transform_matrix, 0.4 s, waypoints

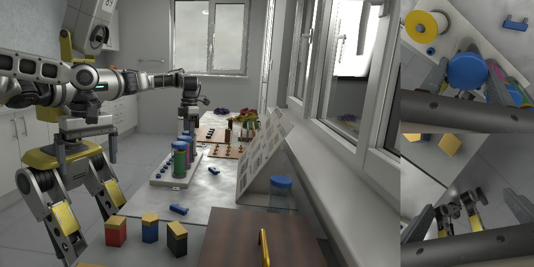R 360 -240 181, 0 0 -100, -30 -95 0, 110. L 322 290 143, -1 0 -100, 76 -65 0, 59. Base. Camera 895 -660 420, -46 85 -24, 87 49 3
right matrix: 0.955 -0.298 -0.002 0.360 -0.298 -0.955 0.002 -0.240 -0.003 -0.002 -1.000 0.181; gripper: 0.110
left matrix: 0.654 0.757 -0.005 0.322 0.757 -0.654 0.000 0.290 -0.003 -0.004 -1.000 0.143; gripper: 0.059
base: 0.000 0.000 0.000

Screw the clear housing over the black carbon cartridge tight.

right matrix: 0.955 -0.298 -0.002 0.361 -0.298 -0.955 0.002 -0.240 -0.003 -0.002 -1.000 0.181
left matrix: 1.000 0.022 0.002 0.323 0.022 -1.000 -0.003 0.290 0.002 0.003 -1.000 0.143; gripper: 0.049
